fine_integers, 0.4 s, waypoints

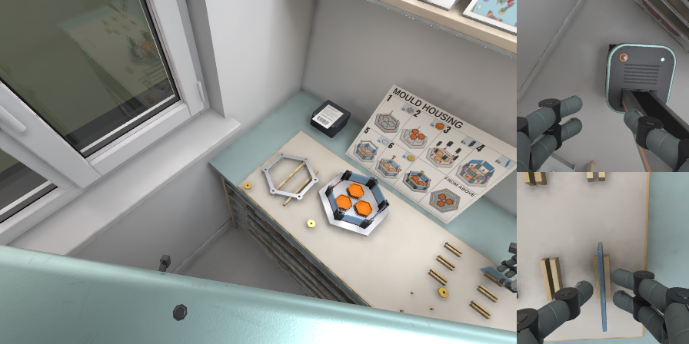R 335 -685 53, 0 0 -100, 81 -59 0, 17, tips 0 -18 145, 12 17 146, -12 17 146. L 131 239 107, 0 0 -100, 0 -100 0, 38, tips 0 28 146, 12 -27 147, -12 -27 147. Base. Camera 118 8 826, 51 8 -86, 15 -99 0
33495,-68493,5315,-27967,-14307,-34,1713,0,-1767,14495,1152,1657,14624,-1152,1656,14635,13082,23949,10680,-31386,-8,4,3835,0,2845,14566,1152,-2700,14660,-1151,-2700,14660,0,0,0

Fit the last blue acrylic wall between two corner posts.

33493,-68501,5329,-27969,-14305,-28,620,0,-1122,14496,1151,1038,14631,-1152,937,14642,13109,23948,10677,-31386,-10,6,3837,0,2819,14560,1152,-2675,14695,-1151,-2675,14695,-2,-2,-2
